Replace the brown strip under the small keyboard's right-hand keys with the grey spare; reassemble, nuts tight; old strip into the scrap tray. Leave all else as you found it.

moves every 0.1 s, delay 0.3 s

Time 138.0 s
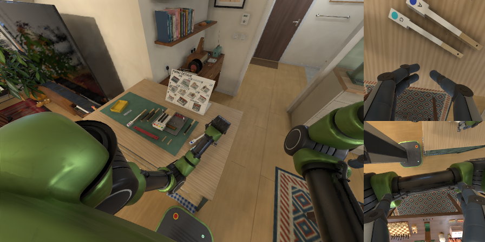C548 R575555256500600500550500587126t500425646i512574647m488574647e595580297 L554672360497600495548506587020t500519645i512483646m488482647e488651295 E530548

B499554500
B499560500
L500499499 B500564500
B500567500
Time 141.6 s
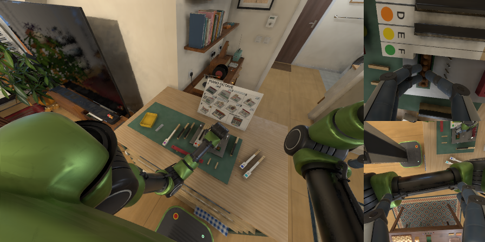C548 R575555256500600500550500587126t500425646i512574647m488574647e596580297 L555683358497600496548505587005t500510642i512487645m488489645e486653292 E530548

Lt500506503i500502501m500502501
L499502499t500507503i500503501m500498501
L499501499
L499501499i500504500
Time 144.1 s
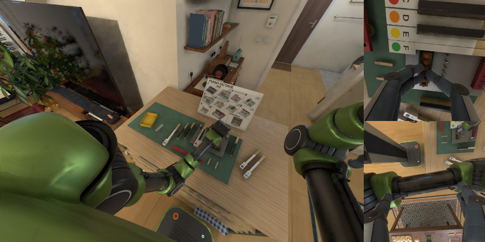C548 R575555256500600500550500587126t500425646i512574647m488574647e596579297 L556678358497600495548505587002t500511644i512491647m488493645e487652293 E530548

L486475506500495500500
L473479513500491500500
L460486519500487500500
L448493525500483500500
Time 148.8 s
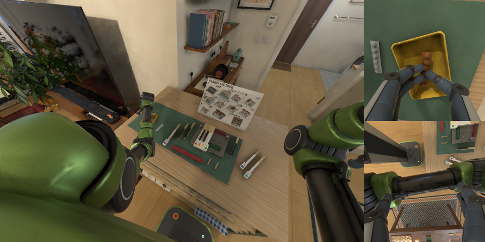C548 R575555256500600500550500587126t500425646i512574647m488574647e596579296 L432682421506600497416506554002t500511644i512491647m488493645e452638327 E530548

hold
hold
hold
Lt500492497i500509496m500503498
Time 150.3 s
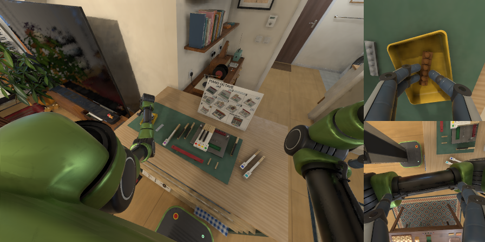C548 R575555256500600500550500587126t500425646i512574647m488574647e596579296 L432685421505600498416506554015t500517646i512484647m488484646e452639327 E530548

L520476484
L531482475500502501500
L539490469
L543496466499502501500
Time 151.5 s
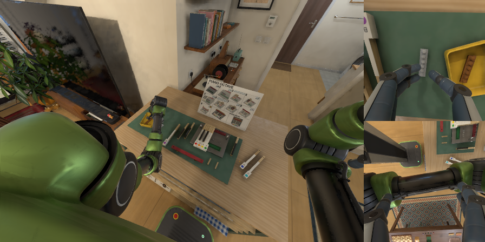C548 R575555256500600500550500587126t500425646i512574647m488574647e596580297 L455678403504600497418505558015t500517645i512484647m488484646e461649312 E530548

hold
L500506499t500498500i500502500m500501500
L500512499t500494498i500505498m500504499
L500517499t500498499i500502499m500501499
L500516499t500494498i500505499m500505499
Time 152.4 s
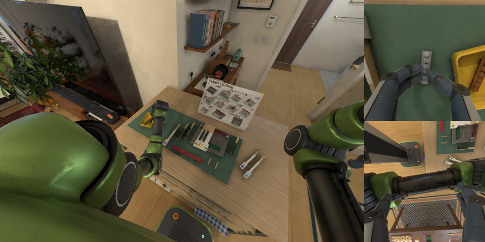C548 R575555256500600500550500587126t500425646i512574647m488574647e596579296 L456685403504600497418505558009t500513644i512488646m488487646e462650311 E530548

Lt500503501
Lt500503502
Lt500504502
Lt500499502i500504500m500504500
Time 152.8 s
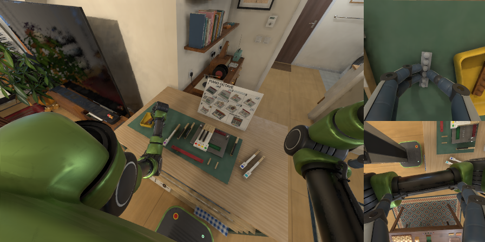C548 R575555256500600500550500587126t500425646i512574647m488574647e596580297 L455687403504600497418505558010t500513644i512486647m488486647e461650311 E530548

Lt500497501i500505500m500505500
L500501499t500496501i500505500m500505500
Lt500495500i500505500m500506500
L500501498t500494500i500501500m500506500
Lt500497499i500503499m500503499
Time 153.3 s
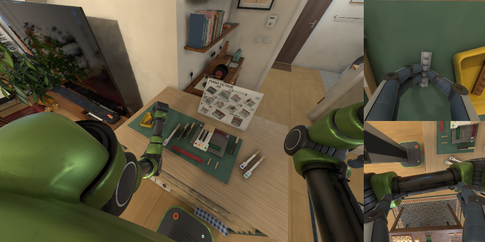C548 R575555256500600500550500587126t500425646i512574647m488574647e596580297 L455687403504600498418505558006t500512646i512489647m488489647e461650310 E530548

L500501498t500492496i500507497m500507497
Lt500489494i500510496m500510495
Lt500487493i500511495m500511494
L500499498
L500497498
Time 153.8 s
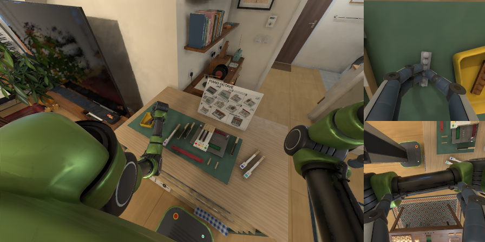C548 R575555256500600500550500587126t500425646i512574647m488574647e596580297 L455686403504600497418505558003t500510646i512489647m488490648e461650310 E530548

L500494499
L500492499
hold
hold
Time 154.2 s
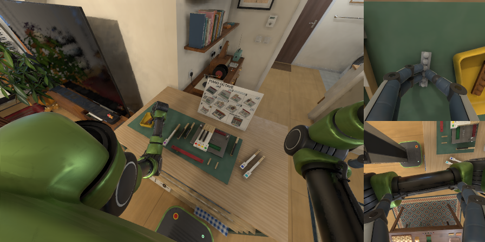C548 R575555256500600500550500587126t500425646i512574647m488574647e596579296 L455686403504600497418505558003t500510645i512489647m488489647e461650310 E530548

hold
hold
L500491499
L501483499
L503473498500501500500
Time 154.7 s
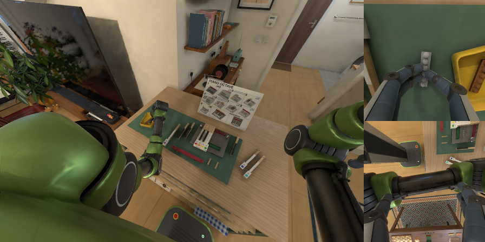C548 R575555256500600500550500587126t500425646i512574647m488574647e596579296 L455685403504600497418505558003t500510645i512489647m488489647e461650311 E530548

L508469495500503500500
L518466490500507500500
L529468485500512500500
L541476480499517500500
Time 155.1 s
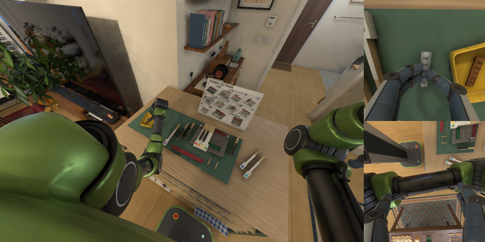C548 R575555256500600500550500587126t500425646i512574647m488574647e596579296 L456679403504600497419505558003t500510645i512489647m488489647e462649312 E530548

L549485477499521500500
L554493475499523500500
L555497474500523500500
L556499474500523500500
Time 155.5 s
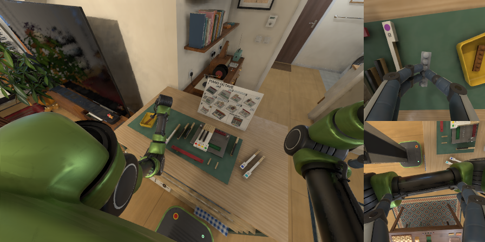C548 R575555256500600500550500587126t500425646i512574647m488574647e596579296 L467669398504600496429505570003t500510645i512489647m488489647e465649311 E530548

L555500474499523500500
L555500474499523500500
L555500474499523499500
L555499474500523499500
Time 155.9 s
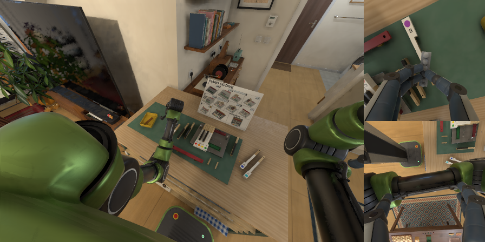C548 R575555256500600500550500587126t500425646i512574647m488574647e596579297 L486668389501600495451505587003t500510645i512489647m488489647e469652305 E530548

L555499474500523499500
L555499474499523500500
L555499474499523500500
L555499474499523500500
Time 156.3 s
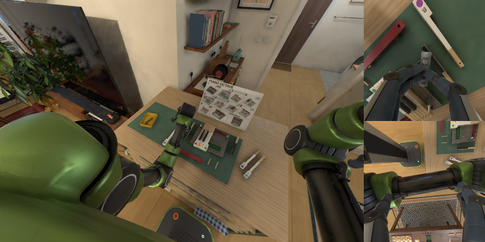C548 R575555256500600500550500587126t500425646i512574647m488574647e596580297 L505668381500600494477505597003t500510645i512489647m488489647e474653300 E530548

L555500474500523500500
L555500474500523500500
L555500474500523499500
L555500474500522499500
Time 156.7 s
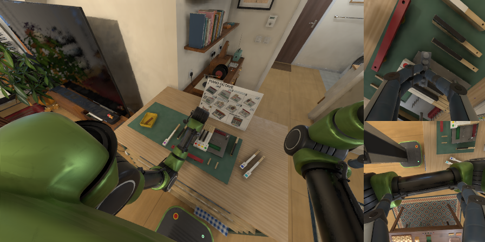C548 R575555256500600500550500587126t500425646i512574647m488574647e596580297 L525668372497600494505506600003t500510645i512489647m488489647e479653297 E530548

L553502475499522500500
L546508478500519500500
L537514482500516500500
L522522488500510499500
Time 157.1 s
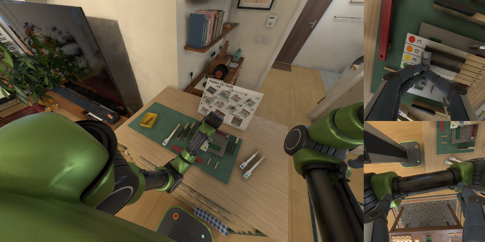C548 R575555256500600500550500587126t500425646i512574647m488574647e596580297 L544668363496600495532506595003t500510645i512489647m488489647e485652296 E530548

L510525494
L501524498
L499519499
hold
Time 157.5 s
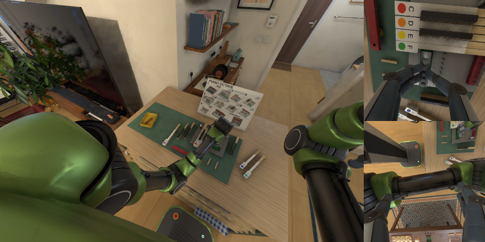C548 R575555256500600500550500587126t500425646i512574647m488574647e596579297 L556674358494600496548507587003t500510645i512489647m488489647e490651294 E530548

L499504500
hold
hold
hold
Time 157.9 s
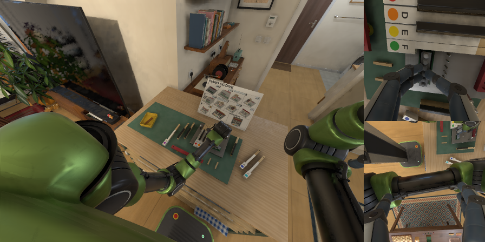C548 R575555256500600500550500587126t500425646i512574647m488574647e596579297 L557680358495600495548507587003t500510645i512489647m488489647e488652293 E530548

hold
hold
L498500500
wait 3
L498500500500499499500
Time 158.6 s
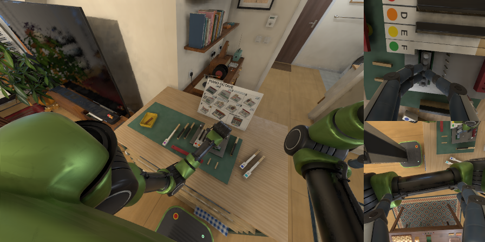C548 R575555256500600500550500587126t500425646i512574647m488574647e596580297 L556680358495600495548506587003t500510645i512489647m488489647e488652293 E530548

L497501500499499498500
hold
L498501500499500498500
hold
hold
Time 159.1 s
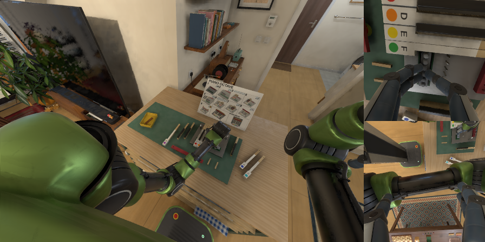C548 R575555256500600500550500587126t500425646i512574647m488574647e596580297 L556681358496600495548506588003t500510645i512489647m488489647e487652293 E530548

hold
L499501499
L500502499
L500503499
L500502500
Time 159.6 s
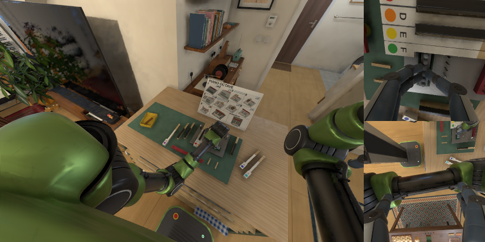C548 R575555256500600500550500587126t500425646i512574647m488574647e596580297 L556681358497600494548506588003t500510645i512489647m488489647e487652293 E530548

L499502500
L498501500
L497501500500500501500
hold
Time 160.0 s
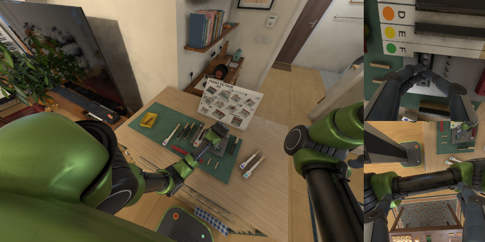C548 R575555256500600500550500587126t500425646i512574647m488574647e596580297 L556682358497600494548506588003t500510645i512489647m488489647e486652292 E530548

L498502500501500502500
hold
L499502499501500502500
hold
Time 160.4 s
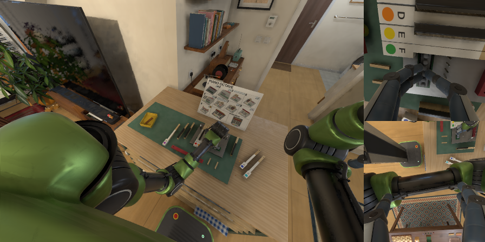C548 R575555256500600500550500587126t500425646i512574647m488574647e596580297 L555682359497600494548507588003t500510645i512489647m488489647e486652293 E530548

hold
hold
L498502500
L498501501
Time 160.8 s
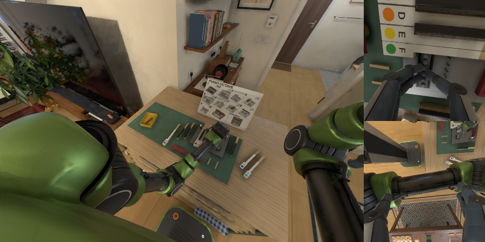C548 R575555256500600500550500587126t500425646i512574647m488574647e596580297 L556682359496600495548507588003t500509645i512489647m488489647e487652293 E530548

L497501501
L497501500
L497500499
L497500498
hold
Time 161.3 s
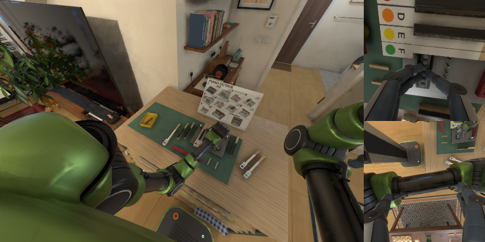C548 R575555256500600500550500587126t500425646i512574647m488574647e596580297 L555682359495600495548507588003t500509645i512489647m488489647e487652293 E530548

L498500498
L499500499
L500499499
L500499500
hold
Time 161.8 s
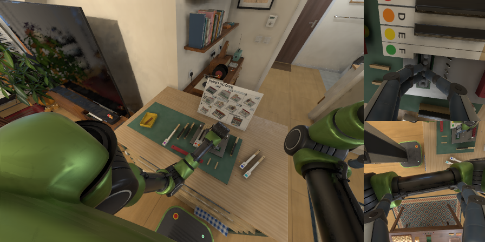C548 R575555256500600500550500587126t500425646i512574647m488574647e596579297 L555683358495600495548507588003t500510645i512489647m488489647e487652292 E530548

L499500501
hold
hold
L498501499
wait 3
L498501500
L498501501
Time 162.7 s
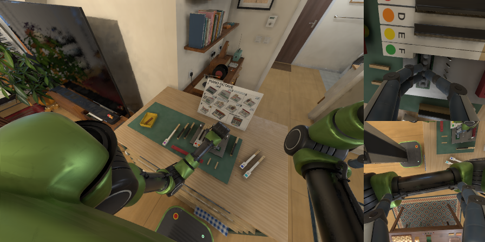C548 R575555256500600500550500587126t500425646i512574647m488574647e596580297 L555683359495600495548507588003t500509645i512489647m488489647e487652293 E530548

L497501501
hold
L496501499
hold
L497501498
L498501498
L499501498
hold
L500501499
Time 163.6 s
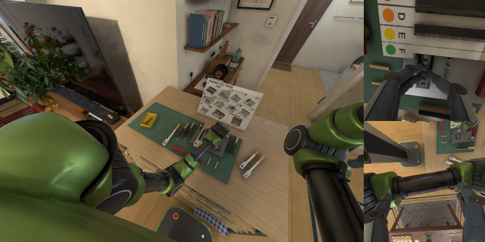C548 R575555256500600500550500587126t500425646i512574647m488574647e596580297 L555683359495600495548507588003t500510645i512489647m488489647e486652292 E530548

L500501500
L499501501
L498501501
hold
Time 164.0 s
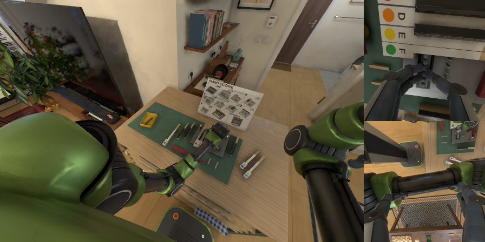C548 R575555256500600500550500587126t500425646i512574647m488574647e596580297 L555683359495600495548507588003t500510645i512489647m488489647e487652292 E530548

L498501499
hold
hold
hold
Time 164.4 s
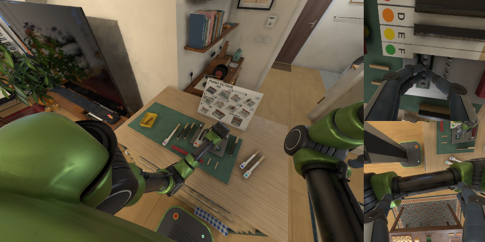C548 R575555256500600500550500587126t500425646i512574647m488574647e596580297 L555683359495600495548507588003t500510645i512489647m488489647e487652293 E530548

hold
L498501501
L497501502
hold
L495501501
L495501500
L495501498
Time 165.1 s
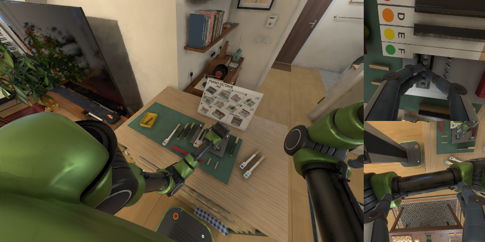C548 R575555256500600500550500587126t500425646i512574647m488574647e596580297 L555683359495600495548507588003t500509645i512489647m488489647e487652293 E530548

L496501498
L497501497
L499501498
hold
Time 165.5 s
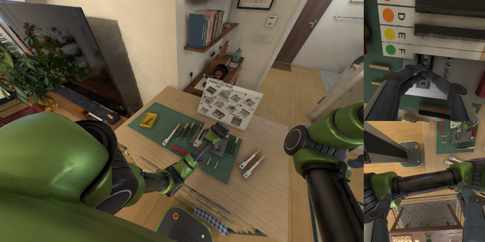C548 R575555256500600500550500587126t500425646i512574647m488574647e595580297 L555683359495600495548507588003t500510645i512489647m488489647e486652293 E530548

L500501500
L500501501500499500500
L499501502
L498501502
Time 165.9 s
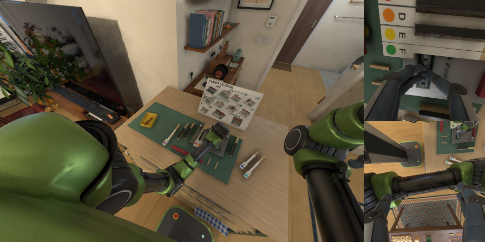C548 R575555256500600500550500587126t500425646i512574647m488574647e596579297 L555683358495600495548506588003t500510645i512489647m488489647e487652292 E530548

L497501501
L497501500
L497501499
hold
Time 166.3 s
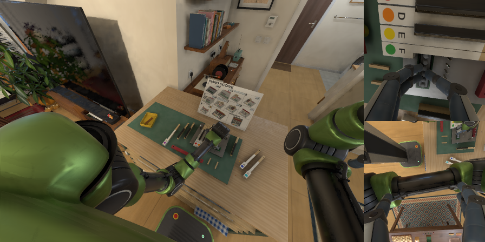C548 R575555256500600500550500587126t500425646i512574647m488574647e596580297 L555683359495600495547507588003t500510645i512489647m488489647e487652293 E530548

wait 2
L498500499t500489496i500510496m500510496
L499499499t500497498i500504498m500504498
L499498499t500505500i500497499m500497499
L499497499t500508501i500494500m500494500
L499493500t500509501i500493500
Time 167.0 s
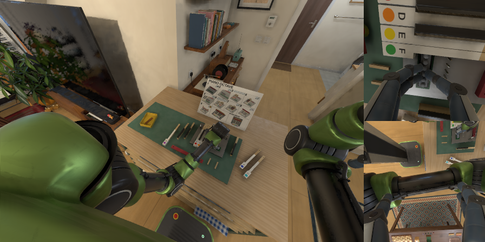C548 R575555256500600500550500587126t500425646i512574647m488574647e596580297 L555683359495600495547506588003t500510645i512489647m488489647e486652292 E530548

L500488499t500505501i500495501
L500482499i500498500
L499479499
L497478501500496500500t500499500
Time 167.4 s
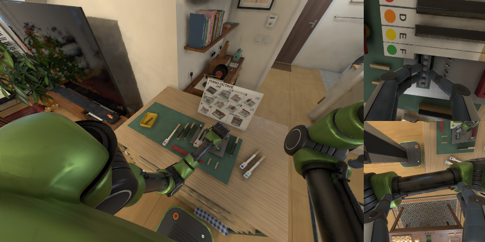C548 R575555256500600500550500587126t500425646i512574647m488574647e596579297 L555682358495600495547507588014t500516645i512485647m488485647e487652292 E530548

L494479503500490500500
L489484506500481500500
L485490508500473500500
L481495509500467499500
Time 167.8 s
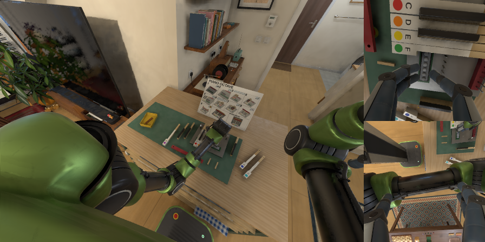C548 R575555256500600500550500587126t500425646i512574647m488574647e596579297 L555675359495600495546506588018t500518646i512483647m488483647e488651294 E530548

L479496510500464499500
L478497511500462500500
L478498512500461500500
L479499512500461500500
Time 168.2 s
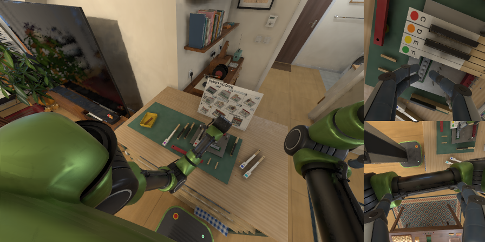C548 R575555256500600500550500587126t500425646i512574647m488574647e596579297 L551671361497600494519506598017t500517646i512483647m488483647e489651295 E530548

L480499511501463500500
L482499509501467500500
L485499507500473500500
L490499504500483500500
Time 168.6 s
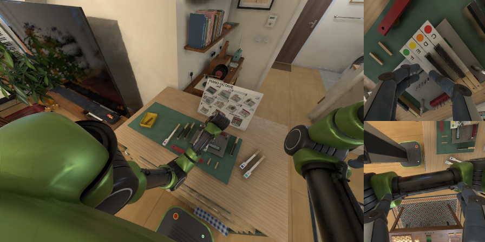C548 R575555256500600500550500587126t500425646i512574647m488574647e596579297 L543671366502600494468507594017t500517646i512483647m488483647e490649299 E530548

hold
hold
hold
hold
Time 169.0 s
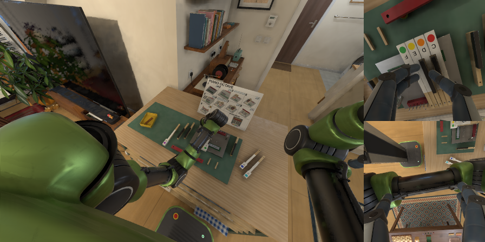C548 R575555256500600500550500587126t500425646i512574647m488574647e596579297 L538671368504600495442506581017t500517646i512483647m488483647e490648300 E530548

B500498500
B500491500
B500481500
B500470500
B500461500
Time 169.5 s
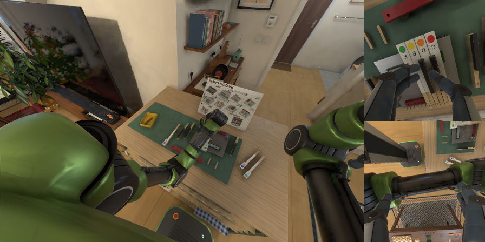C548 R575555256500600500550500587126t500425646i512574647m488574647e596579296 L538670368504600495441506580017t500517646i512483647m488483647e491648300 E530548

B500453500
B500446499
B500440499
B500436500
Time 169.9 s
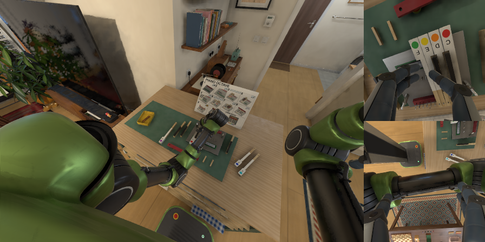C548 R575554256500600500550500587126t500425646i512574647m488574647e598579295 L539671368504600495441506580017t500517646i512483647m488483647e492648300 E530548

B500434500
B500433500
B500434499
B500437499
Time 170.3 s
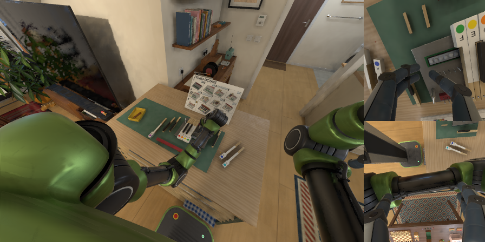C548 R575555256500600500550500587126t500425646i512574647m488574647e596579296 L538671368504600495441506580017t500517646i512483647m488483647e491648300 E530548

B500441499
B501447500
B501454500
L497500501 B500462500
